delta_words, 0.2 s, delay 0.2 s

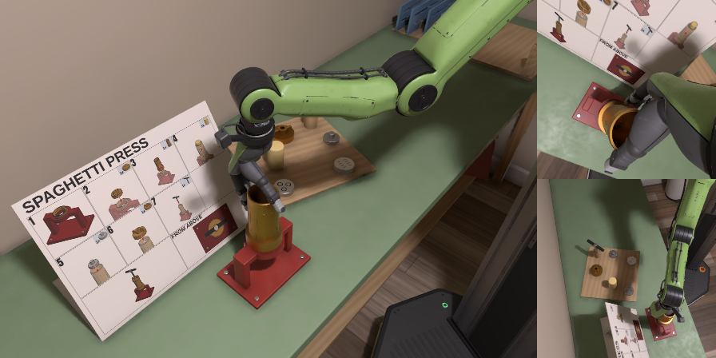R -15 600 570, 39 83 -41, -54 56 62, 92, tips 15 -8 124, 21 97 127, 4 101 125, -13 102 122. Base. Camera 796, 0 68 73, 100 1 0

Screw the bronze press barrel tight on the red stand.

R right 1 near 1 tipnear 1 ccw 51 tipright 2 open 1t500500500i500504498m500500500r500500500 B500500500
